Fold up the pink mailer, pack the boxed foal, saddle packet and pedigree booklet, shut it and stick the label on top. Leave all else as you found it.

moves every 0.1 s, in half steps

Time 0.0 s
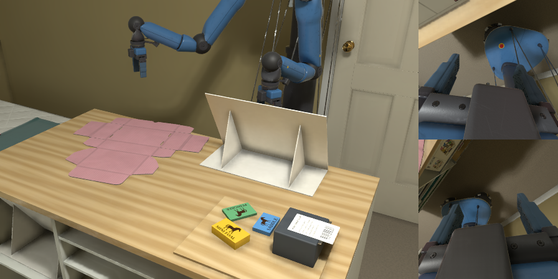C526 R418646726500600500456500590094e492613741 L558661620500600500455500589094e610626676

hold
R500494500 L500494500
R500480500e500482500 L500480500e500482500
R500464500e500464500 L500464500e500464500
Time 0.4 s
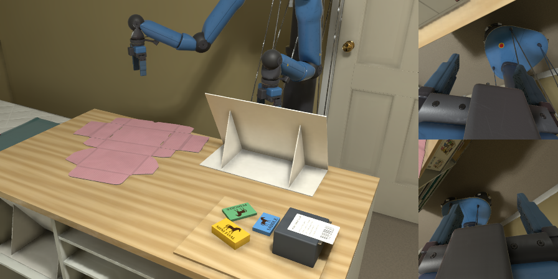C526 R418643726500600500455500590094e492612741 L558658620500600500455500589094e610624676

R500454500e500456500 L500454500e500458500
R501452501e497458500 L501452501e499460499
R500452500e497458500 L501454501e499460499
R500458500e500460500 L500460500e500460500
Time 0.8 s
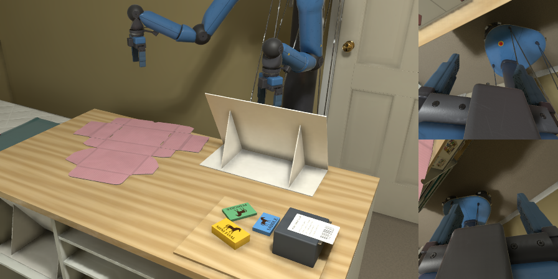C526 R418633726500600500455500590094e491602741 L558647620500600500455500589094e609615676

R501464499e503462500 L499464499e500460500
R501476499e504464502 L500474500e503460503
R500490500 Le503476503
hold
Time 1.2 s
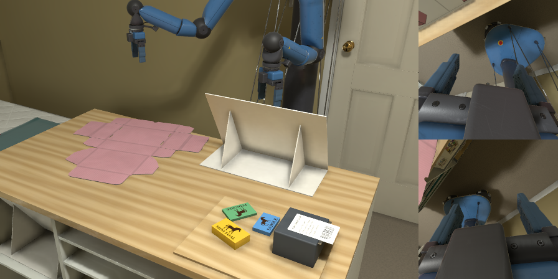C526 R418629726500600500455500590094e492595741 L558643620500600500455500589094e610607676

hold
hold
hold
hold
B503496504
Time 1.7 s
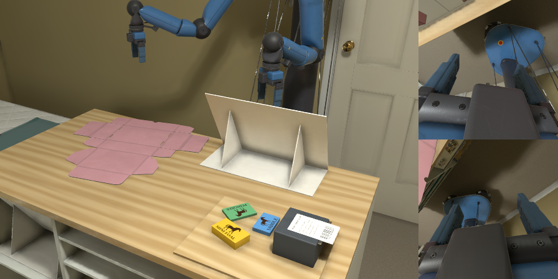C526 R418629725500600500455500590094e492595741 L558643620500600500455500589094e610608676

B507488509
B511481515
B515474521
B520467526
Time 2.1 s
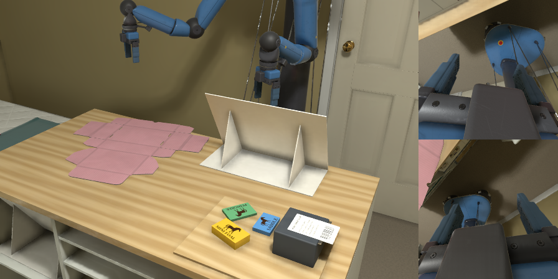C526 R408628722500600500451500587094e483595742 L554643624500600500450500587094e604608682

B524461531
B527457535
B530452539
B533448542
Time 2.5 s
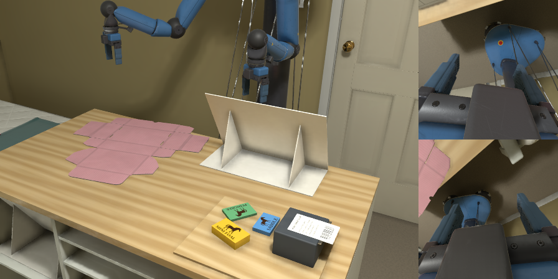C526 R388628714500600500441500581094e461595742 L544643633500600500441500581094e588608696

B535446545
B536444546
B536443547
B536443547
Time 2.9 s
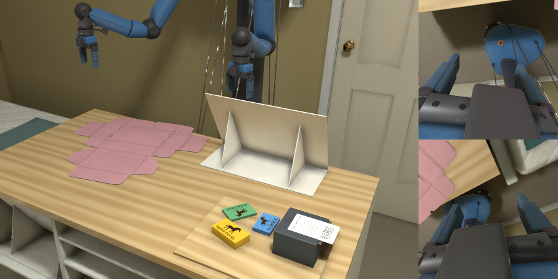C526 R363629700500600500430500571094e432595739 L529643643500600500430500571094e564608711

R501498499 B536444547
B535446545
B533449542
B530452539
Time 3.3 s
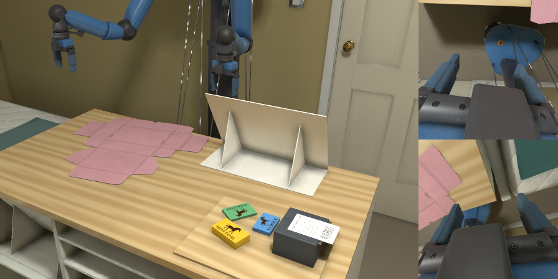C526 R342629684500600500421500561094e405595731 L514643650500600500421500561094e540608722

B527456536
B523461531
B519468526
B516474521
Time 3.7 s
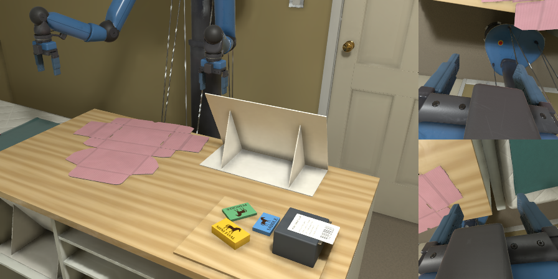C526 R329629671500600500416500554094e386595724 L504643654500600500415500553094e521608728

B512481516
B507488510
L504500499
hold
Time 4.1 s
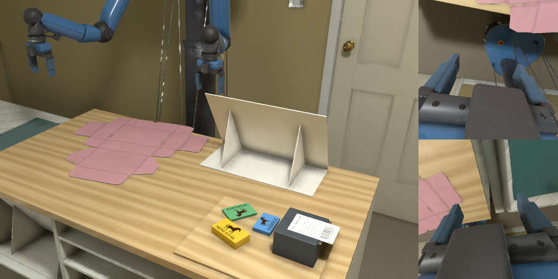C526 R326629667500600500414500551094e380595721 L501643654500600500414500551094e515608729

hold
hold
hold
hold
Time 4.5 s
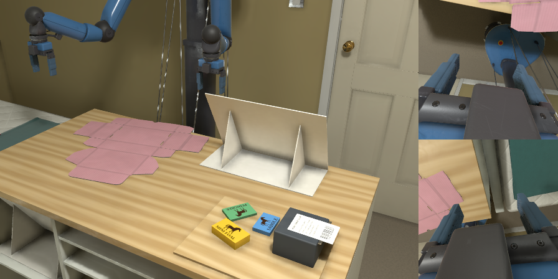C526 R327628668500600500414500551094e381595721 L502643654500600500414500551094e515608729

R538530506494496505460 L483520493500496500460
R583556512491490508460 L472540487500492500460
R602564519497490503460 L473546484500490500460
R605562522504490496460 L473544484499490501500
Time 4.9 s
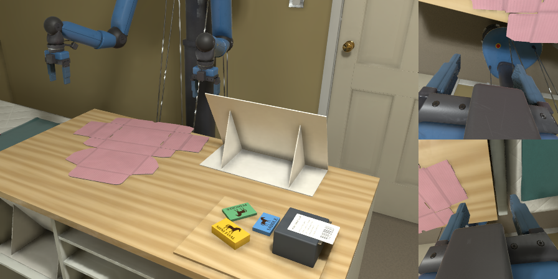C526 R344640670497600497411499546064e393603729 L496651651501600500411500546083e517608727

R601564520506490495460 L468544483499490501460
R597566518504490496460 L466544482500490500460
R594566518503490497460 L466544482500490500460
R595566520500490497472 L468546483499490501460
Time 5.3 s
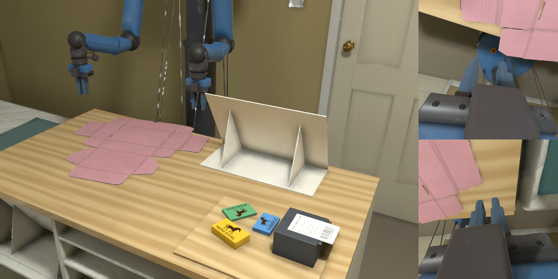C526 R366655674500600500408499539007e406609740 L489662647501600500408501539025e518609722

R597564518499490499500 L474548486499490501468
R597566518500490500500 L478550490500490500500
R578578516500492500500 L486552494501492501500
R555586510500494497500 L490550495500494503500
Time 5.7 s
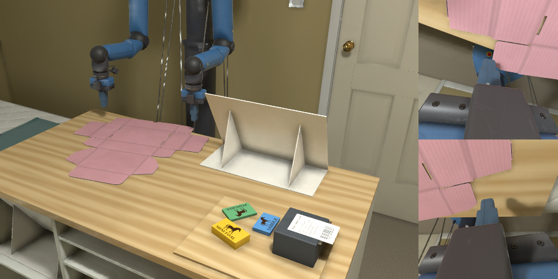C526 R385671678499600501405499532000e415611751 L485673645500600500405500532000e517610718

R528556504 L495530497
R507518502
L500500500
hold
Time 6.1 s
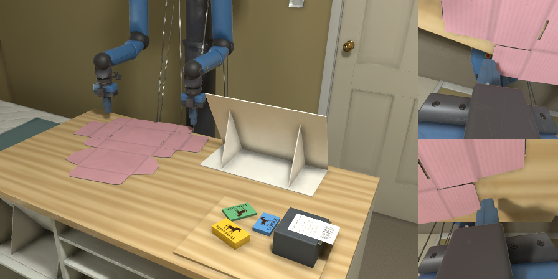C526 R387676678500600500405500532000e416612752 L484676645500600500405500532000e517610718

hold
hold
R501500499
L500498500
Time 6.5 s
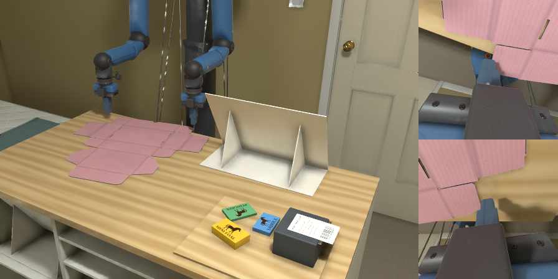C526 R387676678501600500405500532000e416612752 L484676645500600500405500532000e517610718

hold
R500498500
hold
hold
R504524502 L505526503
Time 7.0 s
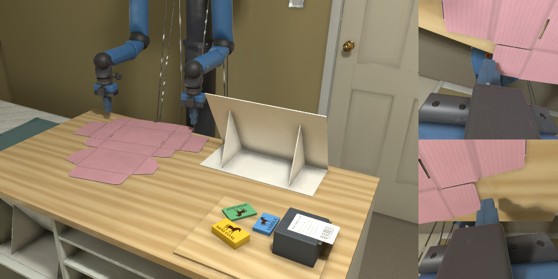C526 R387676678501600500405500532000e416612752 L484676645500600500405500532000e517610718

R508546500499498501500 L510548505
R506538500 L507540505499498499500
R501522499 L501522501
R500510500 L500510500500500500500
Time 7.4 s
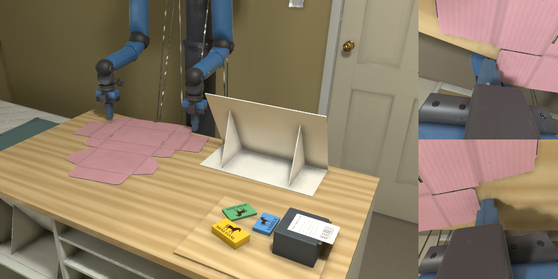C526 R388684678500600500405500531000e416611752 L486684646500600500405500531000e517610718

hold
hold
hold
R500502500
R500504500
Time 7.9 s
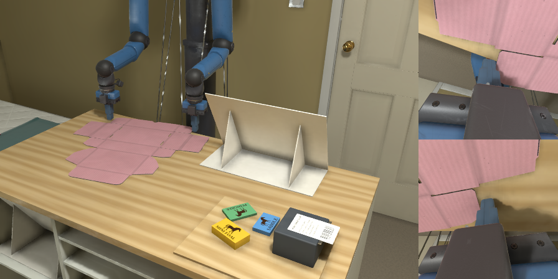C526 R388684678500600500405500531000e416612752 L486684646500600500405500531000e517610718

hold
hold
hold
R500502500
R500504500
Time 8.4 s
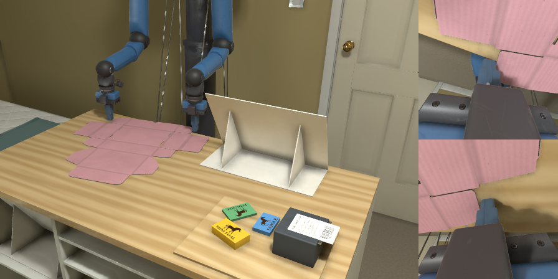C526 R388685678500600500405500531000e416611752 L486684646500600500405500531000e517610718

hold
hold
R500500500
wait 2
R500502500
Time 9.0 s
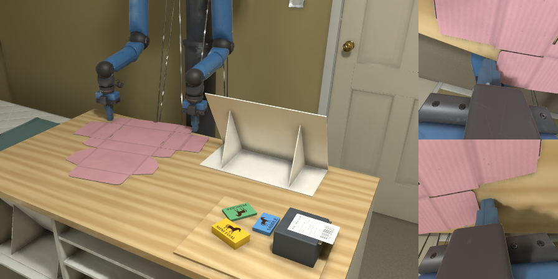C526 R388686678500600500405500531000e415611751 L486684646500600500405500531000e517610718

R500504500
hold
hold
R501500499 L499504501
R504498499 L496508501
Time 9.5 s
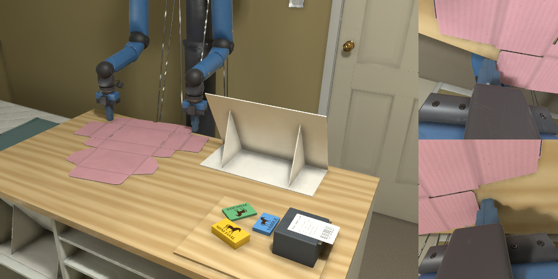C526 R388686678500600500405500531000e415611751 L486685646500600500405500531000e517610718

R510498496 L491506502
R513498497 L487502503
R509498498
R505500503 L491500502
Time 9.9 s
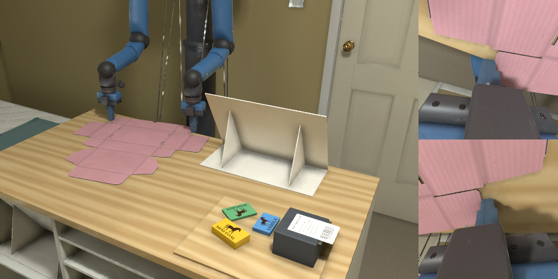C526 R390685677499600500405499531000e416611751 L484686646501600500405501531000e517610717

R500498521500506497500 L481498503501508501500
R493498544500514497500 L467498502501514501500
R491500562499520499500 L457498503500518503500
R490500570499522499500 L452498506500522503500
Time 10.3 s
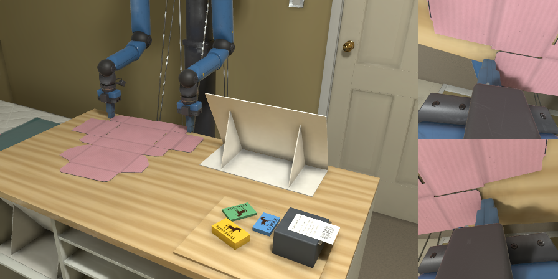C526 R388685686499600500408499540000e418612759 L479686647502600500408502539000e518611715

R492500566500520497500 L452498506501522504500
R494500553500516497500 L457498506501518504500
R500496530 L473496503
R504492507500504497500 L487492501
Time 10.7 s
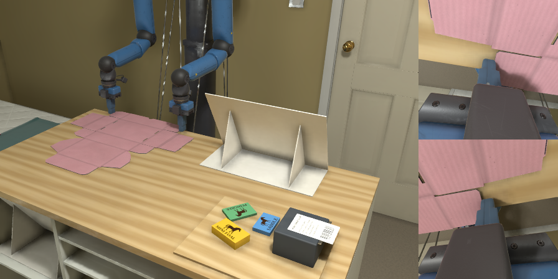C526 R386685697499600500413499550000e423611767 L472685648502600499413502550000e517611712

R506486498 L491486502
R507480496 L493480504
R512474495 L490472506
R515468492 L485466508501502501500
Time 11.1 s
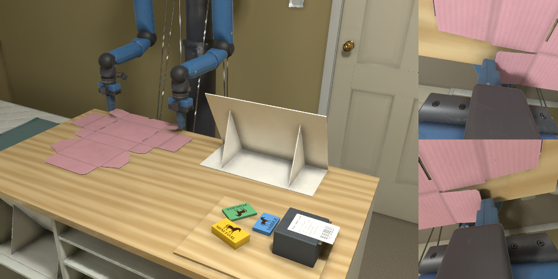C526 R386680697499600500414499551000e423611768 L471681648501600499413501550000e517611712

R520462490 L478462511
R528460486 L471460515
R538464480 L462462520
R547470474 L453468526
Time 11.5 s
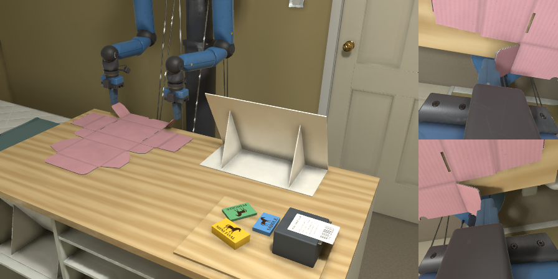C526 R392671694499600500414499551000e422611768 L466671651501600500414502551000e518611711

R551480470 L446480529
R554492468 L444492531
R554506468 L446506529
R551516470 L449518530
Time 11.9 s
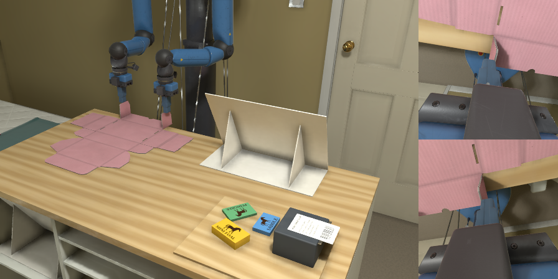C526 R403668687500600500414500551000e419611765 L454668658501600499414501551000e516611707

R544528474 L456528526
R537536478 L465536521
R516548488 L484548509
R497558500 L503560500
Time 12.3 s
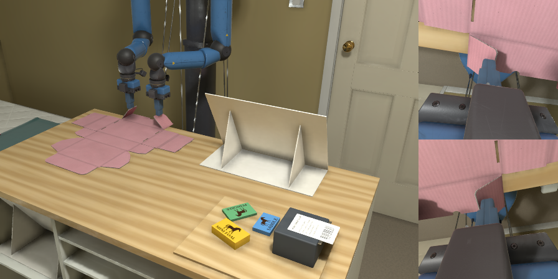C526 R411675683500600500414500551000e418612762 L446675662501600500414501551000e513612705

R494550500 L504552496
R494532502 L506532495
R475482514 L525480486
R450434525 L547432472
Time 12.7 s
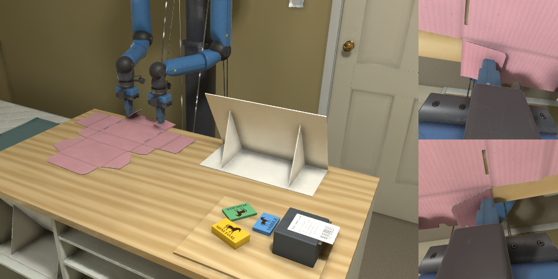C526 R408680684500600500414500551000e419612763 L449680660501600500414500551000e514612705

R434426516 L545426452
R425444494 L531444432
R419478457 L507478408
R413510430 L485512390
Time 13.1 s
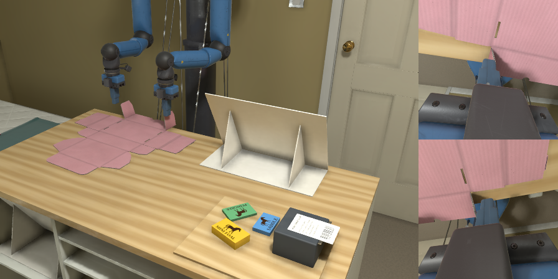C526 R392668683501600499414501551000e418612758 L456668646500600500414500551000e511612703

R413524420 L476524385
R415526420 L476524385
R418522423 L478522388
R417520424 L478522391
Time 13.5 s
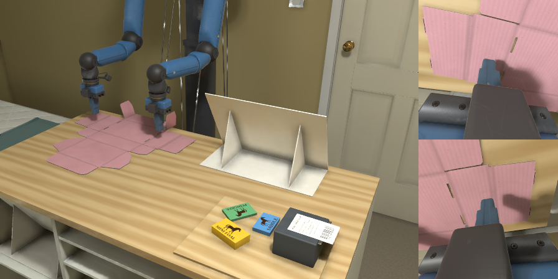C526 R373674665501600500414501551000e408609737 L450674620501600501414500551000e497609684

R417522424 L477522390
R422522427 L479520395
R452512455 L487512434
R484502485
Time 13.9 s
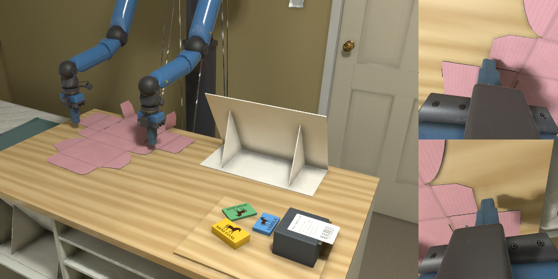C526 R357678652501600501414501551000e395600719 L446679600501600501414500551000e487600666

hold
hold
hold
L499500499
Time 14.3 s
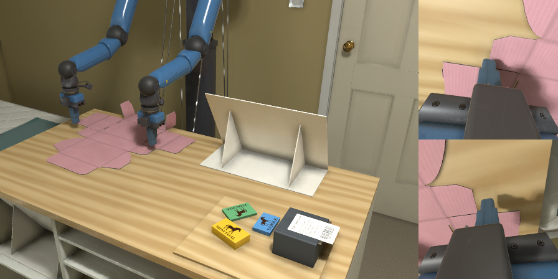C526 R357678652500600500414500551000e395600719 L446678601500600500414500551000e487601666

R499504496
hold
hold
hold
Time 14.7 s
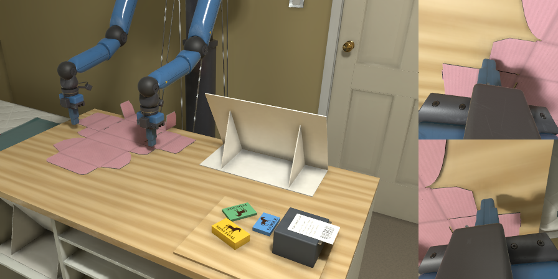C526 R357679651500600500414500551000e395600719 L445679600501600500414500551000e487600666

R501498501
hold
R507512499 L503514495500502500500
R520536501500504500500 L509538484500504500500
